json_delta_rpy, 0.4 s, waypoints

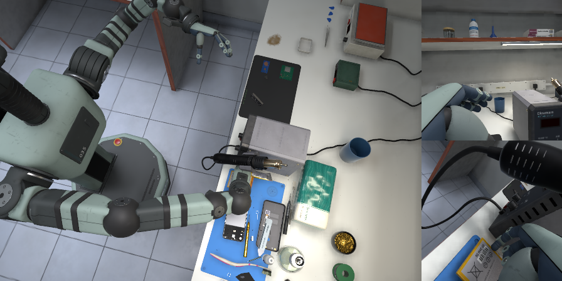R 608 41 26, -1 -1 -100, 1 100 -1, 34, tips 13 7 98, 13 69 98, 5 38 53, -8 36 47. L 435 350 239, 43 -73 -53, -89 -26 -38, 81, tips 13 10 103, 18 -89 104, 3 -89 105, -11 -90 102. Camera 572 -166 933, -9 33 -94, 96 27 0

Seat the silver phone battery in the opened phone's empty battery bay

{"right": {"position": {"x": -0.5, "y": -5.6, "z": 3.3}, "rotation": {"roll": 0.1, "pitch": -0.5, "yaw": -6.0}, "grip": 0.24, "thumb": {"thumb_x": 2.6, "thumb_y": 28.8, "thumb_z": -8.2}, "index": {"index_x": 3.0, "index_y": -26.2, "index_z": -9.9}, "middle": {"middle_x": 0.0, "middle_y": 0.1, "middle_z": 0.0}, "ring": {"ring_x": 0.0, "ring_y": -0.4, "ring_z": 0.0}}, "left": {"position": {"x": -0.1, "y": -0.7, "z": -0.2}}}
